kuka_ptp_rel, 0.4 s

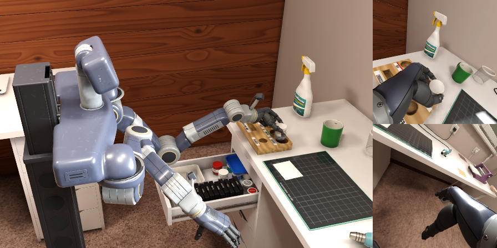R joints -70 78 101 143 -43 -70 -55, 347 -247 277, 3 1 -100, 92 -39 2, 96, tips 15 -12 123, 21 106 124, 4 106 125, -13 107 122, -28 104 102. L joints -1 48 -5 69 -16 -58 87, 758 192 351, 71 -41 -58, -50 -87 0, 25, tips 15 -19 124, 15 -73 125, 6 -44 63, -10 -42 56, -22 -42 51. Torso joints 383. Base. Camera 36 -1090 1254, 21 82 -53, 97 -25 0

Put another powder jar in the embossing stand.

L: PTP_REL {A1 -0.16, A2 1.14, A3 0.07, A4 -2.75, A5 -0.03, A6 1.93, A7 0.40}
L: GRIP(9.3)
